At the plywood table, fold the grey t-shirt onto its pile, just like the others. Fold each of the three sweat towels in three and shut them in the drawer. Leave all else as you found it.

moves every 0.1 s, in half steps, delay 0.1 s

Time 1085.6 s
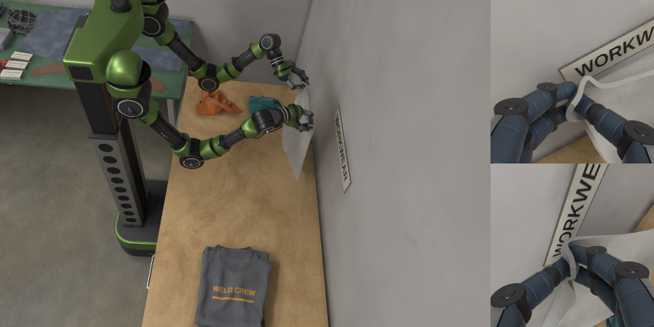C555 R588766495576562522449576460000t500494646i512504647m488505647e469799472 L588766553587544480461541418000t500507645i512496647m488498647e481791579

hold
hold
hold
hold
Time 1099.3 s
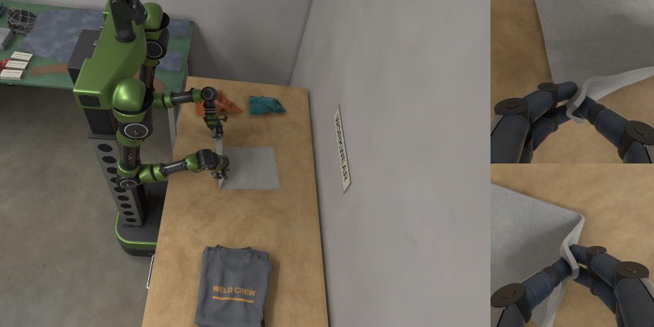C555 R503871495504599513412510455000t500494646i512504647m488505647e402839467 L498871555534593484474493404000t500508645i512496646m488498647e399838580

R553512498506496515500 L546512503494502515500
R551520498506496515500t500529481 L548520504492502515500
R551530498506494515500 L546528503492502515500
R549534498506496513500 L546534503492502515500
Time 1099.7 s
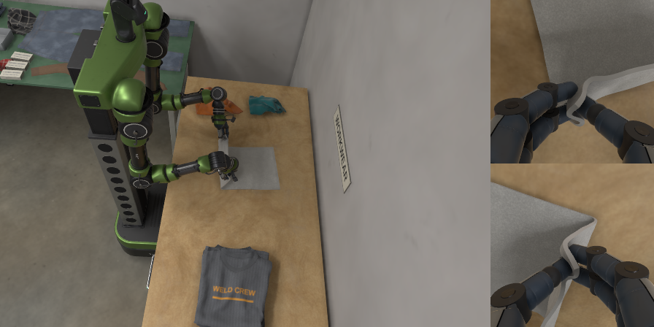C555 R511873495495599516412504453000t500494646i512504647m488505647e415841469 L506872555526595481474488404000t500508645i512496646m488498647e411840580

R547538497506496513500 L544538505492502515500
R545540497506496513500 L544540505492502515500
R545538497506496513500 L542538505492502513500
R543536499504498513500 L542536503492502513500
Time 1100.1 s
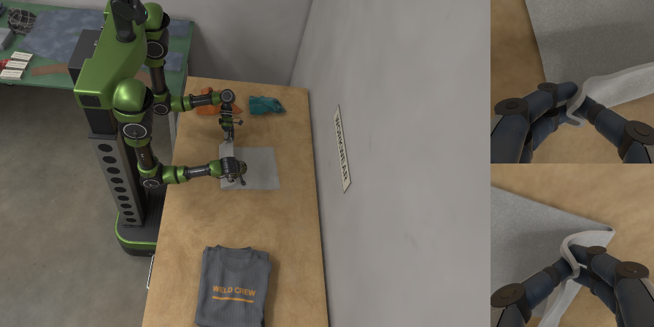C555 R519879495487597519413498450000t500494646i512504647m488505647e426841470 L513878555518595476474481405000t500508645i512496646m488498647e422841580

R541532498504498513500 L540532502492502511500
R539530498502500512500 L538530502492502511500
R539528498504500511500 L536528504493502509500
R539528498502500511500 L536528504494502509500
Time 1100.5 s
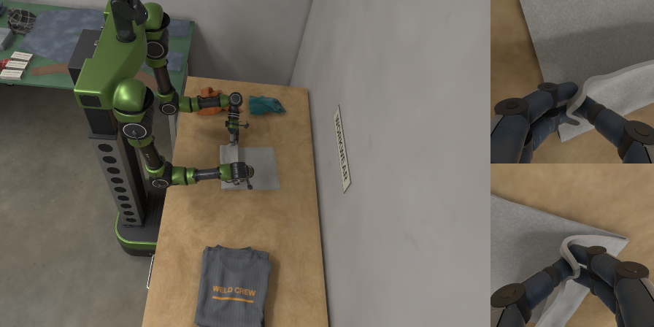C555 R525885495480595522414493449000t500494646i512504647m488505647e436840471 L519884556511595471474474407000t500508645i512497646m488498647e431840581

R536528500502500511500 L534528503495502507500
R535526499502500511500 L532526501495502507500
R531524499503500509500 L528522502495500505500
R525518498501498506500 L524518502497500506500
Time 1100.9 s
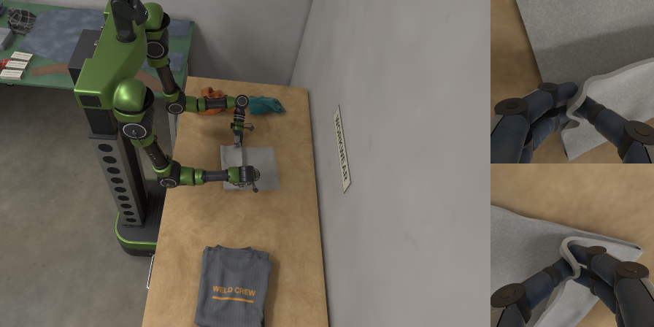C555 R531889496473594523415488449000t500494646i512504647m488505647e444838471 L525889556506594468475470408000t500508645i512497646m488498647e440839582

R516514499501498504500 L516514501
R510508500 L512508500
R506504499500500502500
hold
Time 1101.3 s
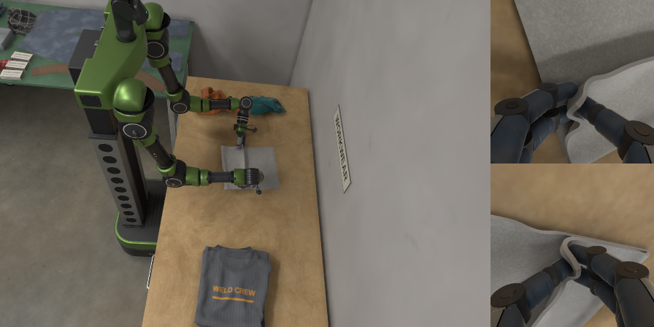C555 R534892496470592524416486448000t500494646i512504647m488505647e450836471 L528892556504594466475468408000t500508645i512497646m488498647e444838583

hold
hold
R504498499 L504500503
R508500499 L510500502
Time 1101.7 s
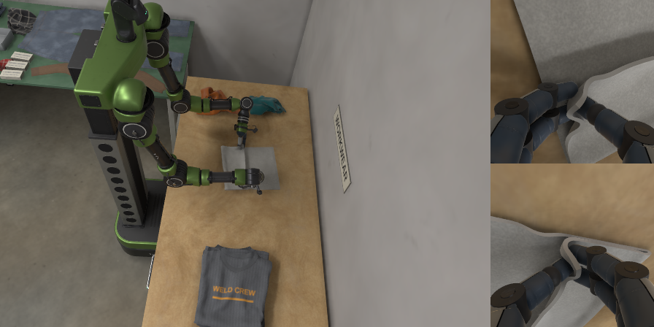C555 R535893496470592524416486448000t500494646i512504647m488505647e450836471 L528892556504594466475468408000t500508645i512497646m488498647e445838583

R512500500 L518502503
R516502501 L522502503
R518502499 L524502504
R518502499 L524502504
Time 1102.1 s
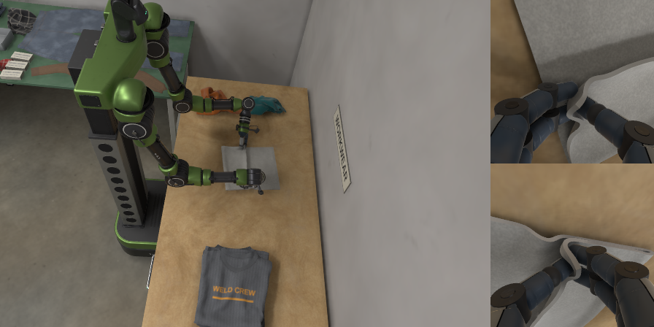C555 R537893496469592524416485448000t500494646i512504647m488505647e452836471 L531892556504594466475468408000t500508645i512497646m488498647e447837583

R516502499 L522502503
R514500498 L520502503
hold
hold
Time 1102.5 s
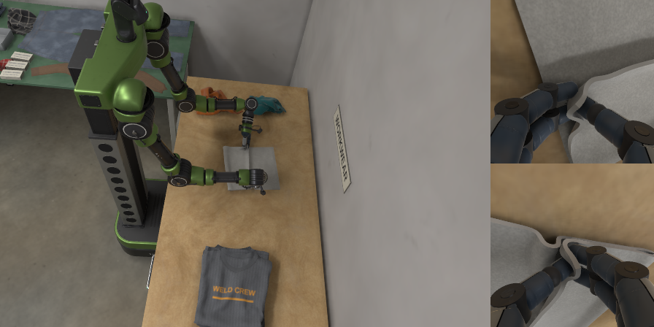C555 R540893496469592524416485448000t500494646i512504647m488505647e455834471 L535893557504594466475468408000t500508645i512497646m488498647e451836583

R502500498
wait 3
Rt500525484i500480489m500482490 Lt500476486i500518490m500517489
Rt500507494i500497496m500498496 Lt500493495i500502497m500500496
Rt500485499i500517499m500515499 Lt500514500i500482500m500486499
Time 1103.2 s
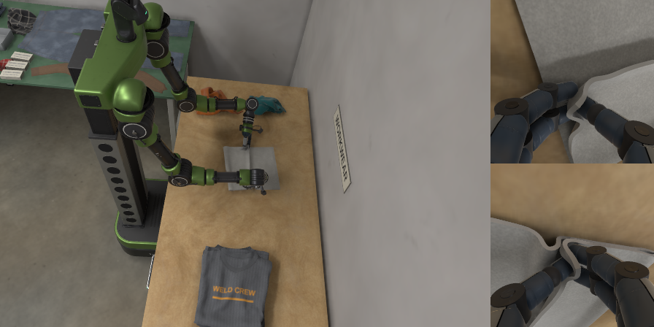C555 R540894496470592524416486448000t500494646i512504647m488505647e456834471 L536893557504594466475468408000t500508645i512496646m488498647e452836583

Rt500482500i500523500m500522500 Lt500520501i500479501m500480500
Rt500475501i500524500m500524501 Lt500522502i500476501m500474501
Rt500485501i500514500m500514501 Lt500513501i500487501m500483501
Rt500493500i500505500m500505500 Lt500504500i500494500m500492500
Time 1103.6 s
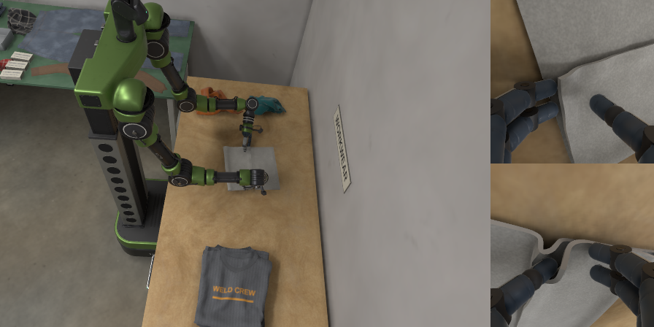C555 R540894496470592524416485448036t500474645i512526647m488527646e456834471 L536893557504594466475468408035t500528646i512475647m488476647e452836583

Rt500499500 Li500499500
R498498500500500498500i500499500m500499500 L500498500
R498496498501500496500 L500496500
R500496498 L502496502
R501494496501500494500
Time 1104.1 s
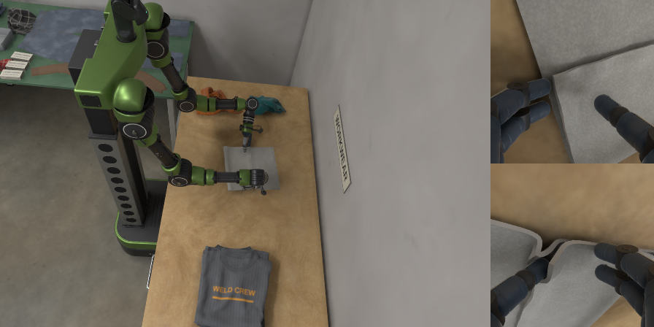C555 R540894496470592524416486448041t500471645i512528647m488528646e455834471 L536893557504594466475468408040t500529645i512472647m488472646e452836583

R501494496499502494500 L501496504
R501494496499502494500 L501496504
R501494494499502494500 L503494507
R503494492501500494500 L503492509
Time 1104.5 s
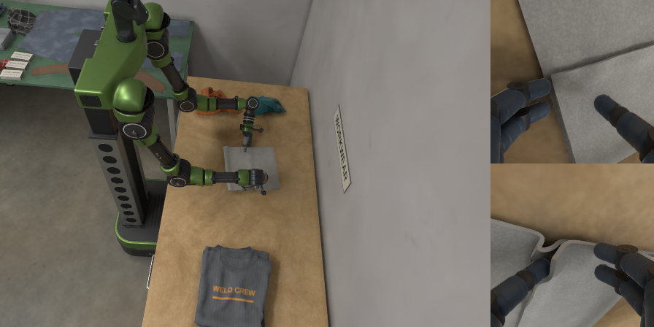C555 R541893495473593524415489449041t500470645i512528647m488528646e454835471 L536893557504594466475468408040t500529645i512472647m488472646e453835584

R506490491499500494500 L504488511
R507486491499500494500 L506482515502496502500
R510478489495500493500 L511472520506492503500
R512472486493500493500 L516460527509486506500
